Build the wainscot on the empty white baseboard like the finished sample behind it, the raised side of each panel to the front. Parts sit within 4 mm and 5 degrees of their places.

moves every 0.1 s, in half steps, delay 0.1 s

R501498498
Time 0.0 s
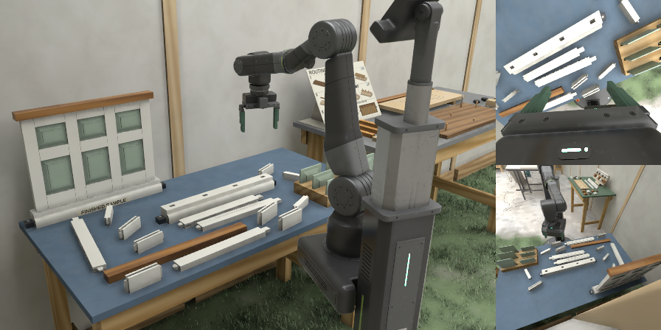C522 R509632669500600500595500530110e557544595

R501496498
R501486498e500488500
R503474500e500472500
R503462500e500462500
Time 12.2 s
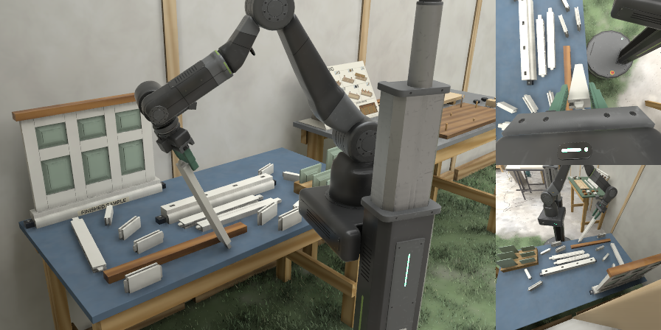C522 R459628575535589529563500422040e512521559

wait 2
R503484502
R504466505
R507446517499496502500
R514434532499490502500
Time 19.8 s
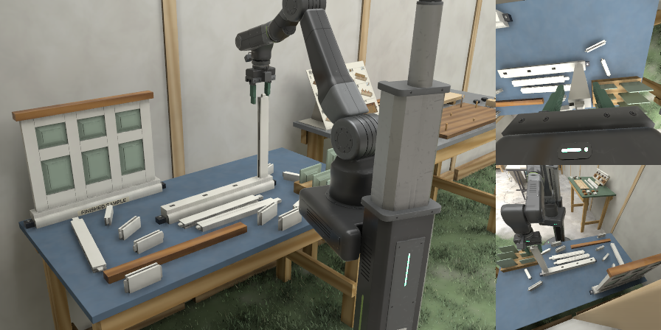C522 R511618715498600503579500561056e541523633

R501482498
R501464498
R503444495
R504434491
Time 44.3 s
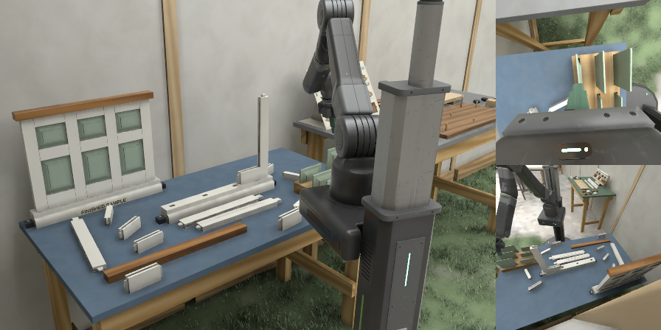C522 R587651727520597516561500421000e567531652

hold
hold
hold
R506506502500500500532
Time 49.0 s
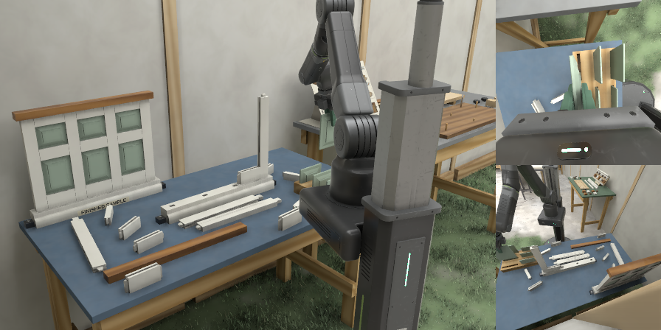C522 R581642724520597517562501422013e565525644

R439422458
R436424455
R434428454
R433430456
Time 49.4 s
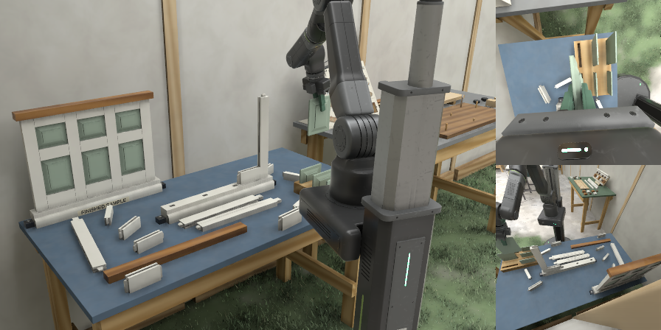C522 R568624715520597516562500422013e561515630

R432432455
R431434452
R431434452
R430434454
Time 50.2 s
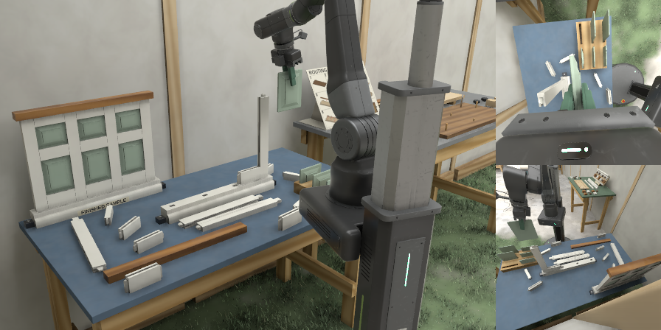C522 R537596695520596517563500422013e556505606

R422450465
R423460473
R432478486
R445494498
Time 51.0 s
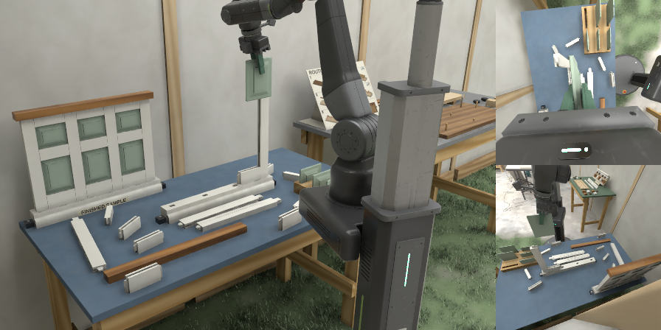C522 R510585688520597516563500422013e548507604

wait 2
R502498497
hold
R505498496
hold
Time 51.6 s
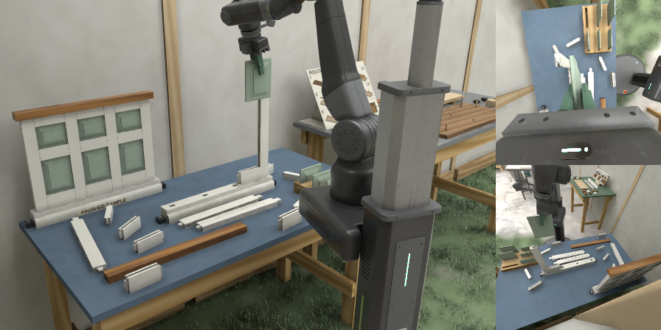C522 R510586689520597517563500422013e547507604

hold
hold
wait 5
R493498510
R484498523
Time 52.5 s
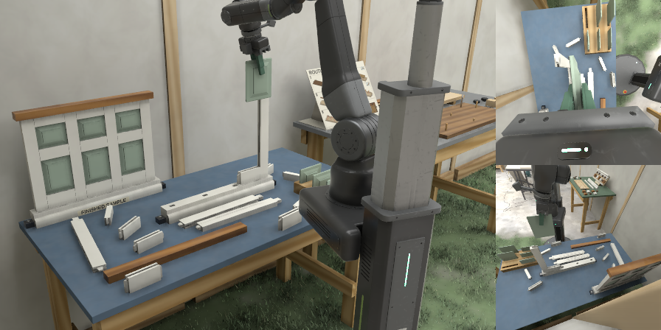C522 R510586689520597517563500422013e548507604

R476500534
R471502538
R473502535
R482502526
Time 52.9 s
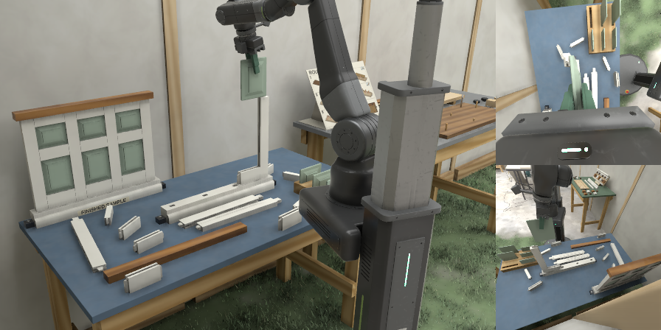C522 R505586696520597516563500422013e542511610

R490500515
R495500507
R499504502
R503508500
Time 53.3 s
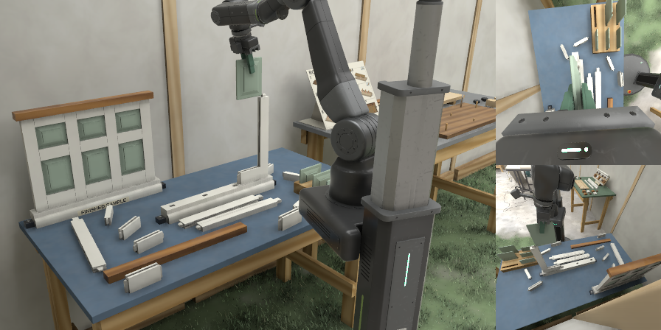C522 R501587700520597516563500422013e539513614

R504510498
R503510500
R501514498
R502520497
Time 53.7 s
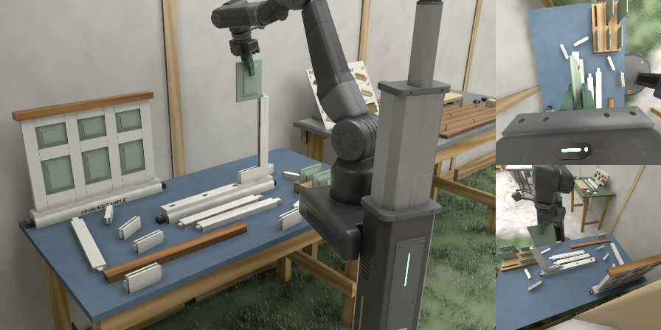C522 R501589700520597517563500422013e539514615

R502532497
R503546500
R503564500
R501578498
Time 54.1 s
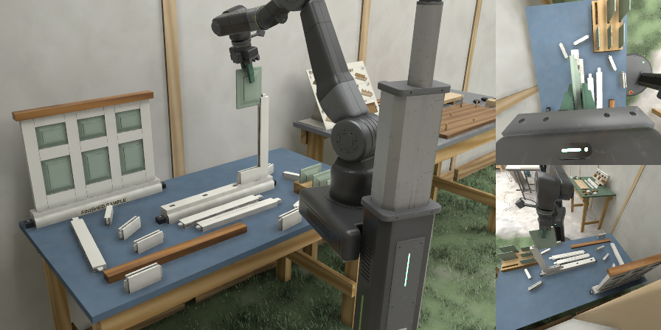C522 R501597700520597517563500422013e537515616

R502594497
R502602497
R501606498
R501604498
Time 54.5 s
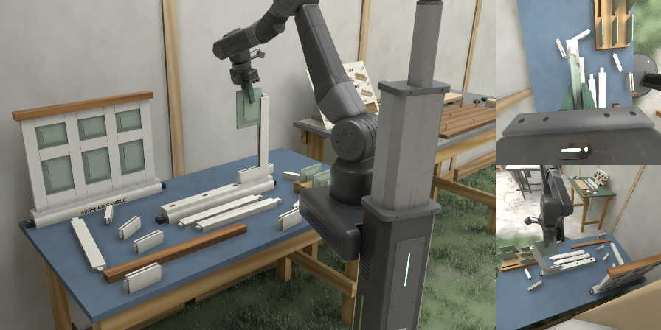C522 R502617700520596517563500422013e533519621

R501604498
R504604498
R504594498
R501580498
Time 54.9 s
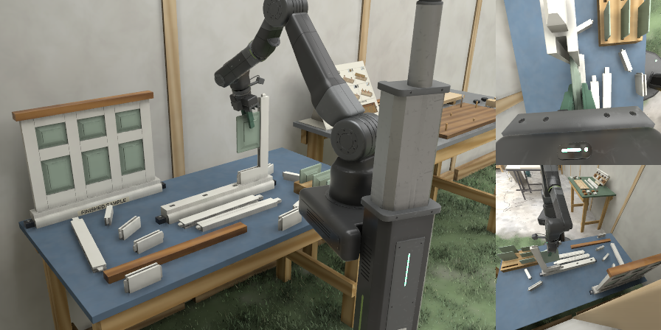C522 R501641700521596516563500422013e526527628

R503564500
R503550500
R503532500
R503518500
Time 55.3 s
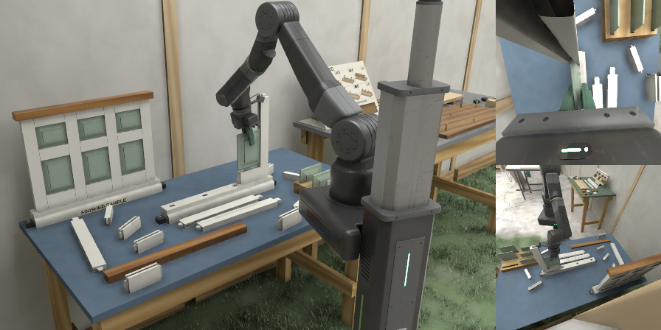C522 R502657700520597516563500422013e521535634

R504510498
R504508498
R503508500
R503510500
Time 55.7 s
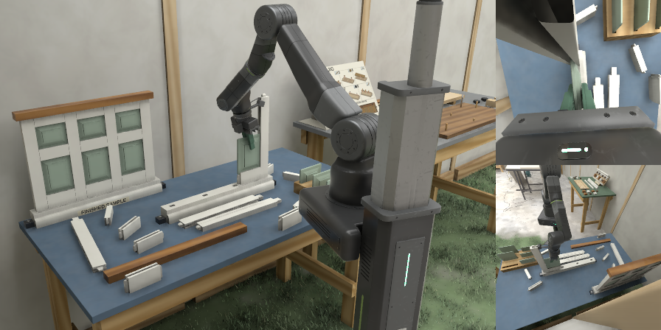C522 R502660700520597517563501422013e520536635

hold
hold
R503512500500500500516
hold
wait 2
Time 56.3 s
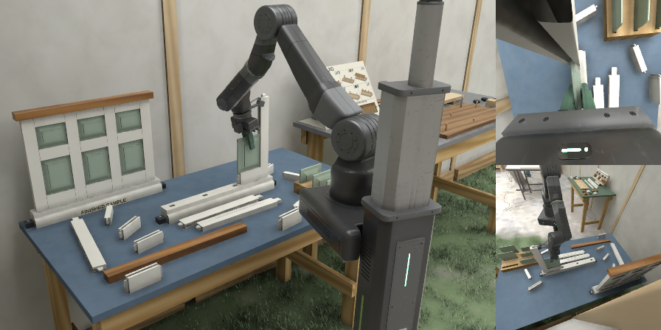C522 R502660700520597517563500422020e520537635

hold
R502496497
R502488497
R501472498
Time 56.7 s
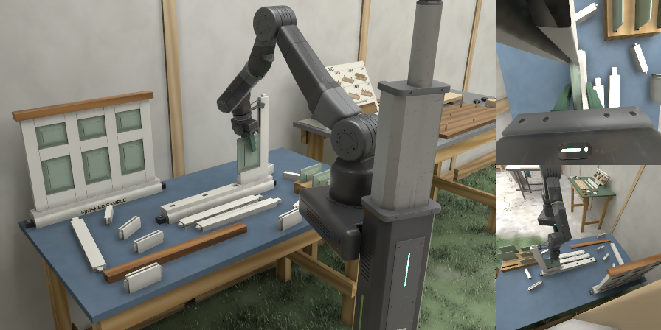C522 R502661700520597517563500422029e520537636

R501452498
R501430498
R510424490500498500500
R522430476500492500500
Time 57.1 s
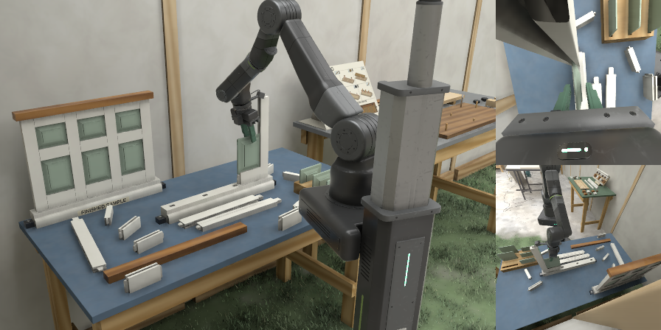C522 R502650700520597517563501422029e523532632

R537444458500476497513
R552460436498458496500
R563472424499446494500
R564480423499438494500
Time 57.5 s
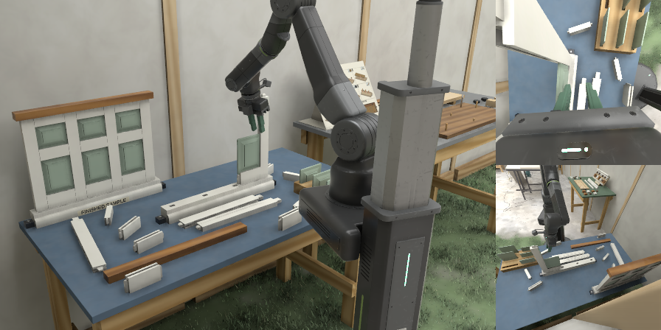C522 R511639689518596521579499439036e532520622

R565490428499436494500
R566496437502436494500
R568506455502438494500
R568516477502438494500
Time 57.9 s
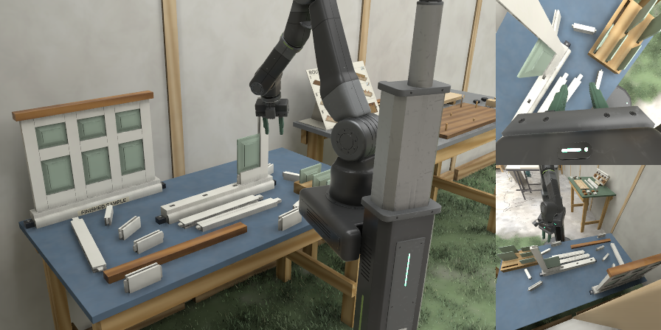C522 R525637674510595529599495484042e544510609

R561526506502438494500
R549534534503438495500
R533536550504440498500
R515530555504444498500
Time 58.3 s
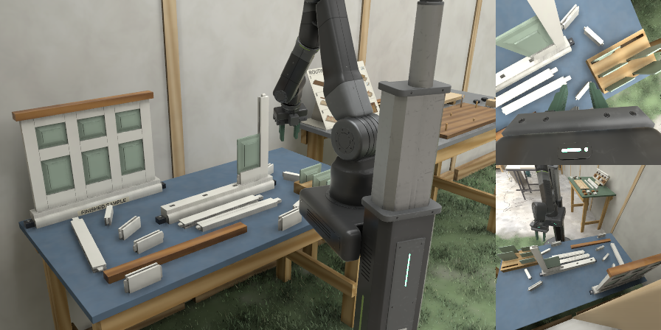C522 R537644678498595532595491530042e550509612

R505522555505448496500
R497518554505450496500
R493518551504450498500
R491516552504450498500
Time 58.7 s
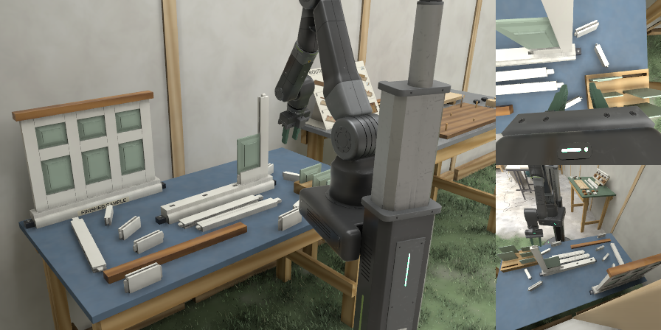C522 R537649690487594533576488564042e551514623

R485514556506446499500
R483514559506442499500
R480516564506440502500
R476516566506436502500
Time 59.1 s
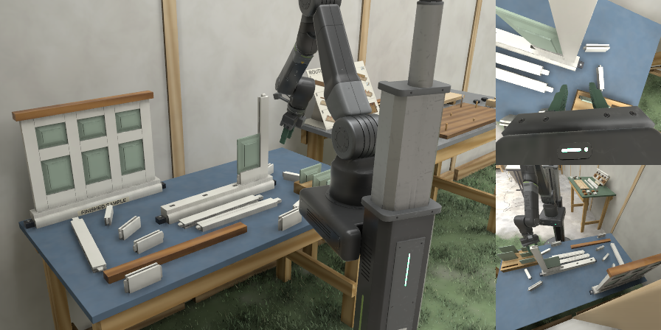C522 R534653703475593528544485589042e552520634

R473514567506434502500
R471514565506434502500
R471518565505436503500
R470522567505436506500
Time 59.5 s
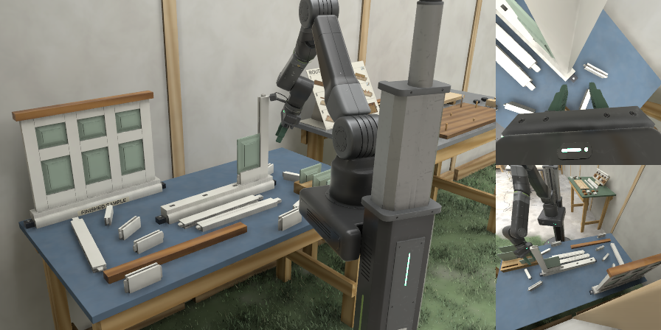C522 R528656718462591516497482598042e554530647

R472530568505434506500
R473538567504436505500
R474550565504436505500
R476562562504438505500
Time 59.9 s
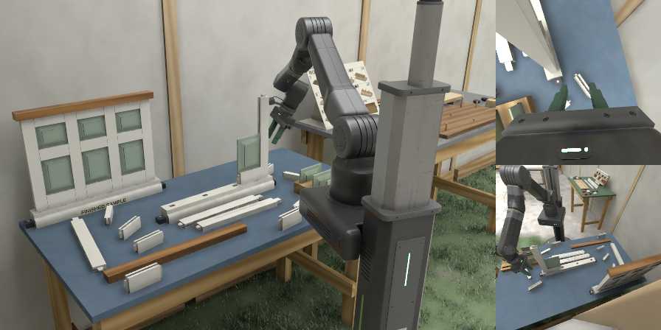C522 R522664734455589497451478585042e553548662

R481574548503442507500
R487580532503450507500
R493572520502464504500
R496558509500478503500
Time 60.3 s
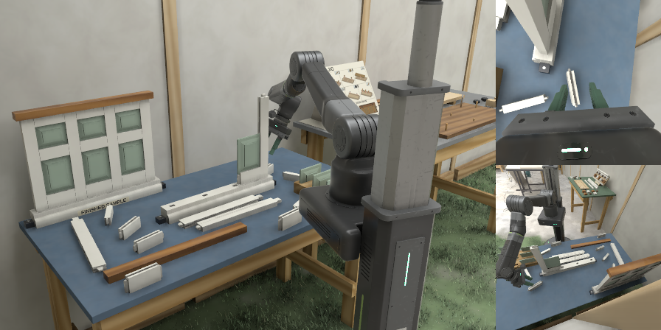C522 R518681743457588479422475558042e550576675

R498540503502490501500
R500526500
R498510499
hold
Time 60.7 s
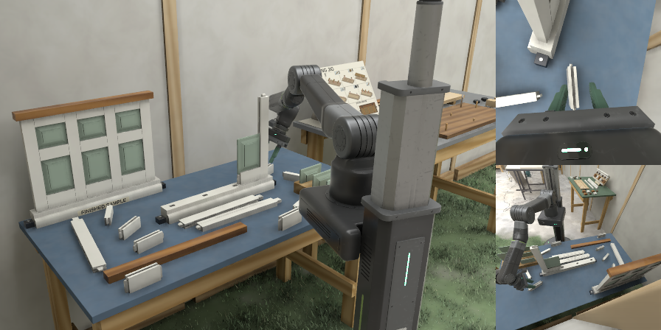C522 R518689744458588477418474552042e549589678

hold
hold
R501498498
hold
R500498500
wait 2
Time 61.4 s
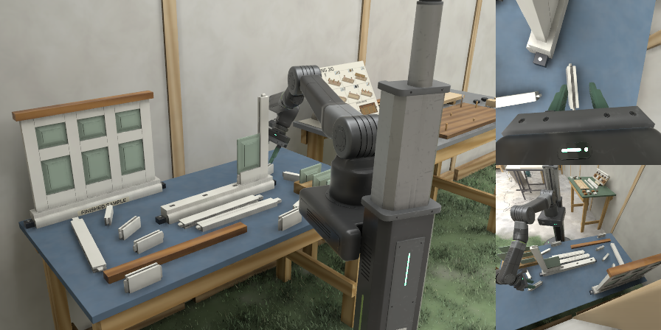C522 R517689745458588477418474552042e549589678

hold
R499508494
R499520492
R499534492
R499542492
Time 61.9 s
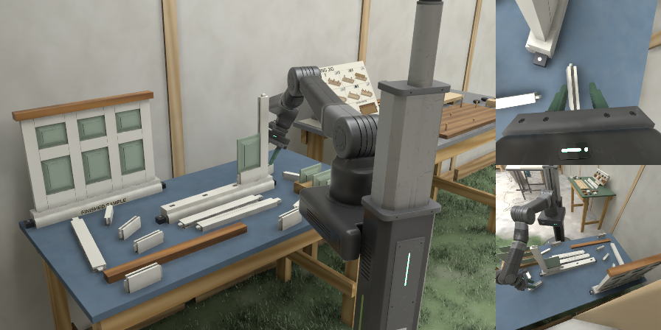C522 R517692744458588477418474552042e548590678

R499542494
R500536497
R500526497
R500518497
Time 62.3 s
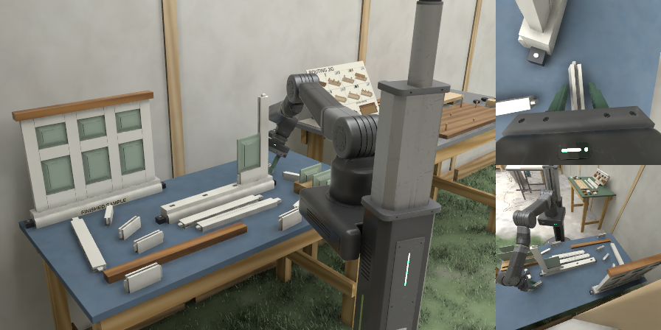C522 R517701743458588477418474552042e548597679

hold
R501500498
R501498498500500500460
hold
hold
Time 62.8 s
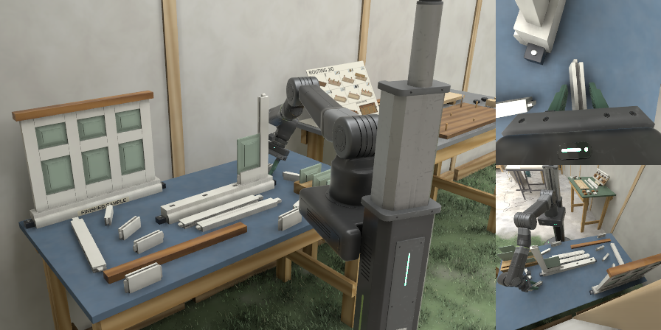C522 R517704743458588477418474552042e548599679

hold
hold
hold
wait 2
R502482497
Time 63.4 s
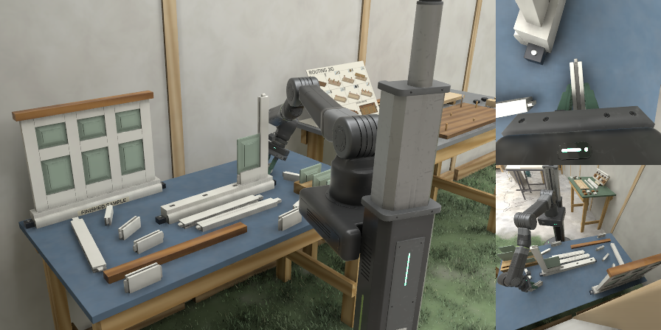C522 R517704743458588477418474552020e548599679

R503464495500502500500
R508444489500514500500
R517434480498528499500
R524422473498544496500
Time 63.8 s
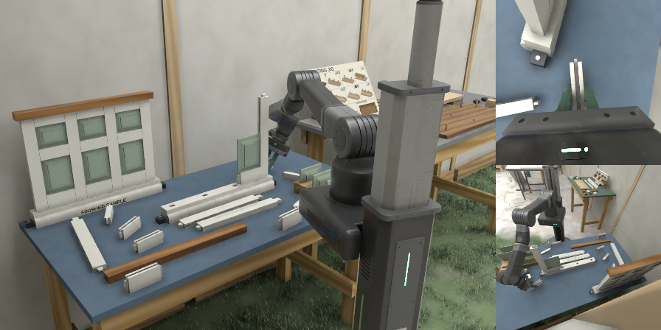C522 R518697742457587479421474556020e549591678

R527420468498554496500
R527422468497558498500
R529428469495560497500
R529432469494562498500
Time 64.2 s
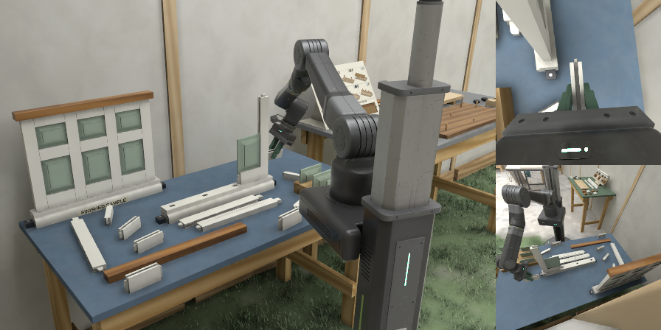C522 R523680736453588495448477582020e553563671

R529436472494562498500
R529438472494560498500
R527440472496560499500
R525442471496562499500
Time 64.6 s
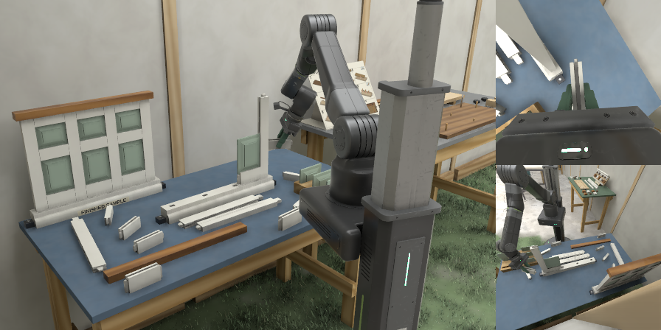C522 R530666730456589513491481598020e556543660

R525444471496562499500
R523444470494562501500
R521444470494562501500
R517444468494562501500
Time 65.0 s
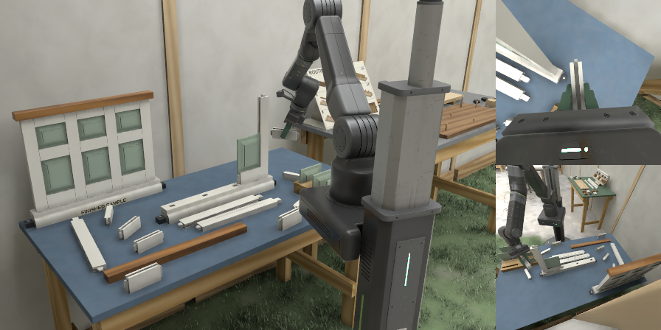C522 R536654724466589529537485592020e557529647

R514446466496562502500
R511446466498562503500
R508448467498560503500
R505448465497560505500
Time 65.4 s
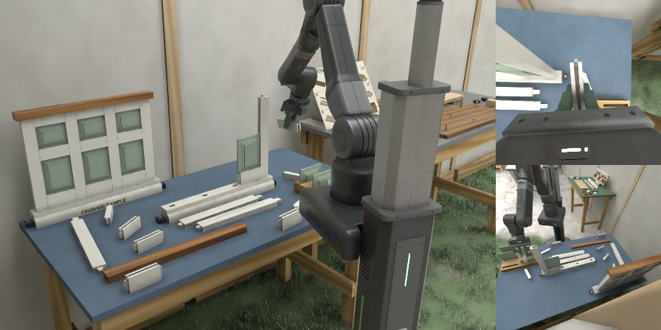C522 R539642717481590539575488565020e555518633

R499448463497560505500
R494450459499562504500
R488450458499562504500
R481450457499562504500
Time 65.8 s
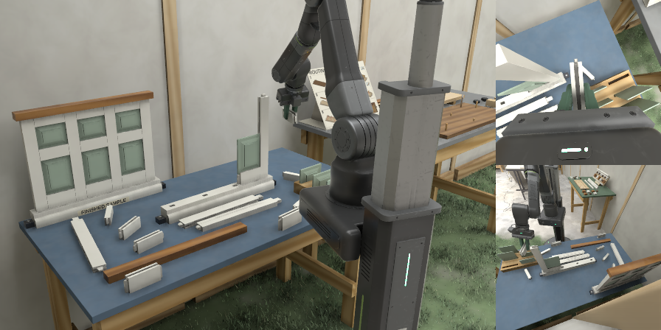C522 R539631709496590542596492526020e554512621

R474452457501564506500
R466456454501564506500
R459458454501562506500
R450458456502562504500
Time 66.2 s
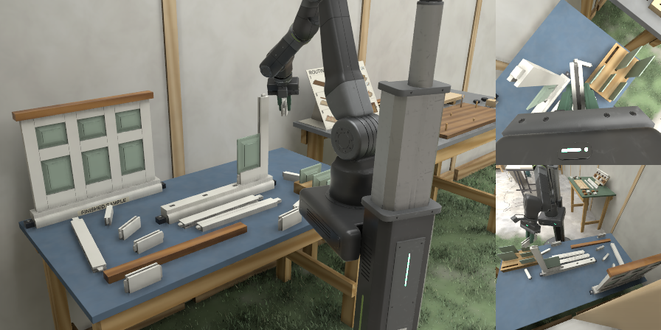C522 R533620699513591540598495479020e552508611

R443458455502562504500
R439460465502558504500
R437462475502552504500
R443470494500538503500
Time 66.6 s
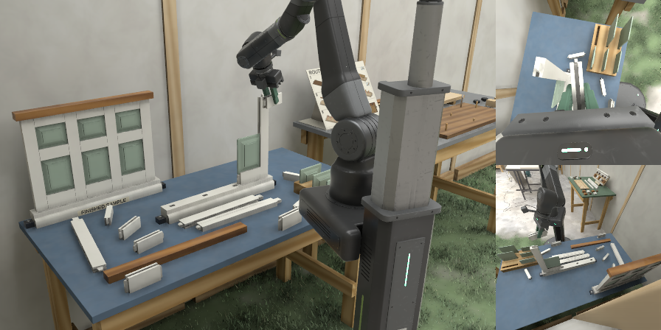C522 R520611690528590533578499438020e546508606

R453480508500526503500
R465490515502514501500
R480496515
R493496510
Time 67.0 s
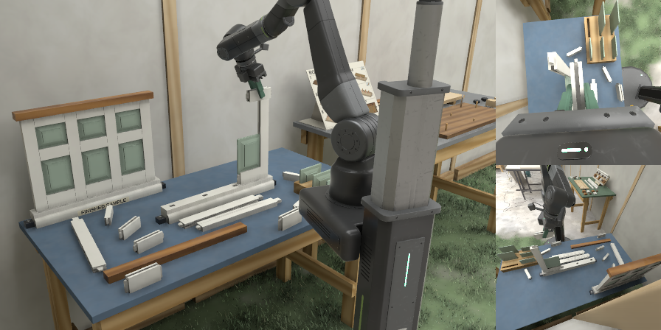C522 R509607691533591527563500422020e539512610

hold
hold
hold
R501500498
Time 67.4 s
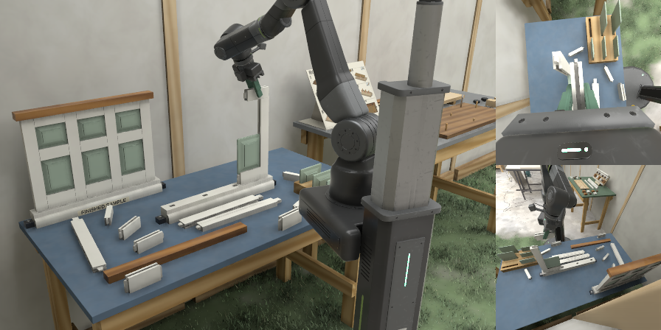C522 R508606692533591527563500422020e538512610

hold
hold
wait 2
R494498508
R486498520
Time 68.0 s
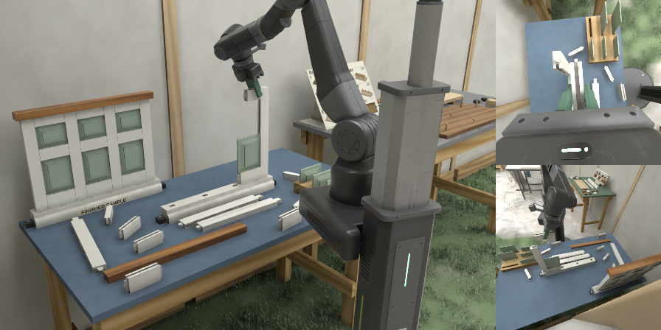C522 R508606692533591527563500422020e538512611

R481502528
R479506530
R482508526
R486508520
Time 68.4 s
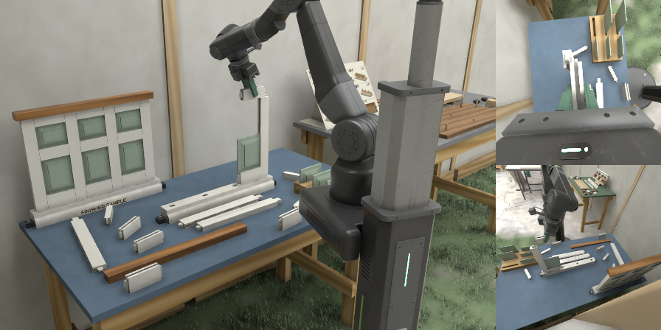C522 R504607698533591527563500422020e534516615

R492506511
R497504505
R499504502
R503506500
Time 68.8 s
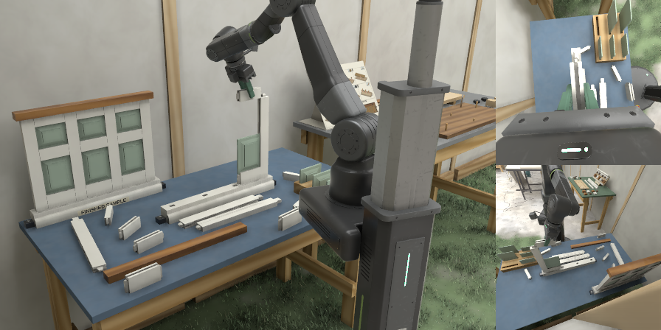C522 R501609701533590527563500422020e531519618

R504510498
R504512498
R501514498
R501520498
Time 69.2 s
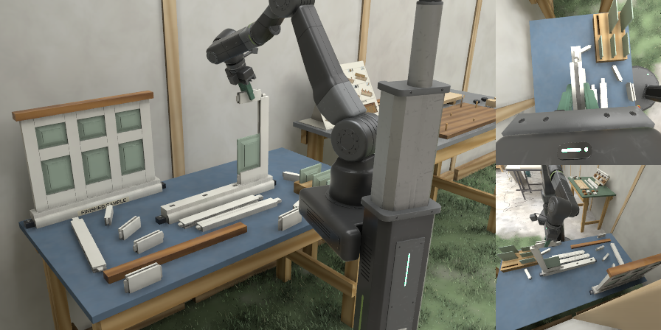C522 R501611701533590527563500422020e531519618

R501532498
R504546498
R503564500
R501578498
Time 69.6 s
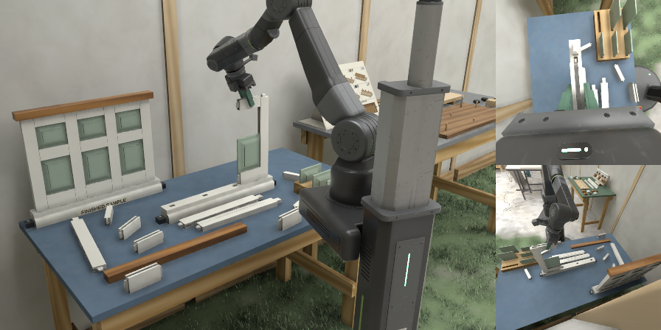C522 R501619701533590527563500422020e528521620

R501582498
R502578497
R504566498
R504550501
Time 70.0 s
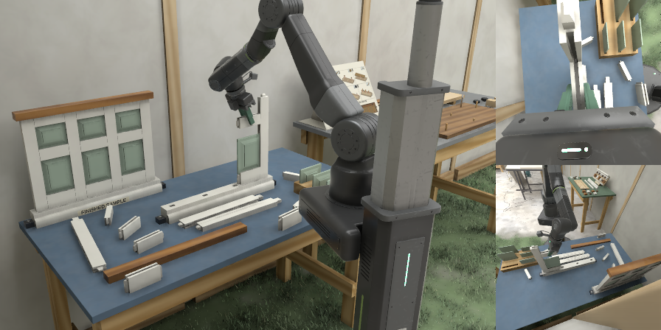C522 R501637701533590527563500422020e523528626

R504532501
R503518500
R503510500
R503508500
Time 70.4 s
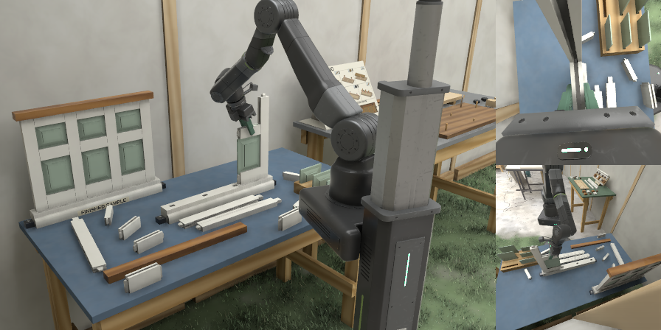C522 R501645702533590527563500422020e520532629

R503508500
R501506498
hold
hold
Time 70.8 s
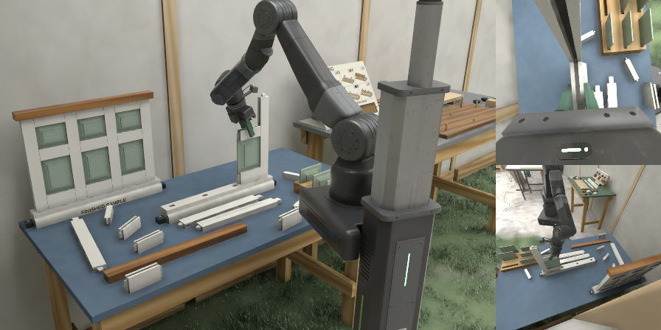C522 R501647702533590527563501422020e520532629

R502502497500500500515
hold
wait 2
R503500500
hold
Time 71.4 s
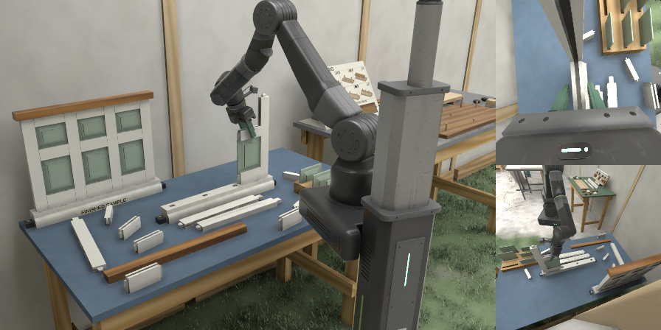C522 R501647702533590527563500422035e520533629

R503490500
R501474498
R501456496
R497442493
